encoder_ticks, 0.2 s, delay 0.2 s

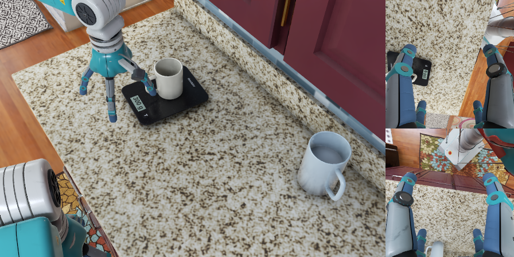R joints 103 15 -54 98 104 -106 18, 285 54 310, 0 0 -100, 0 100 0, 126, tips 0 -73 123, 72 0 123, 0 72 123, -72 0 123. L joints 32 117 -20 122 -62 87 -61, 298 444 275, 0 0 -100, 0 -100 0, 126, tips 0 73 123, 73 0 123, 0 -73 123, -73 0 123. Torso joints 528. Camera 471 -151 898, -2 62 -78, 100 2 -1
3215,2218,1436,3164,3231,841,2250,126,0,-73,123,72,0,123,0,72,123,-72,0,123,2415,3377,1819,3440,1348,3043,1357,126,0,73,123,73,0,123,0,-73,123,-73,0,123,528

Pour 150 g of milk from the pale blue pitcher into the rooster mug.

3217,2214,1449,3161,3228,827,2254,126,0,-73,123,72,0,123,0,72,123,-72,0,123,2427,3390,1813,3439,1359,3041,1350,126,0,73,123,73,0,123,0,-73,123,-73,0,123,485
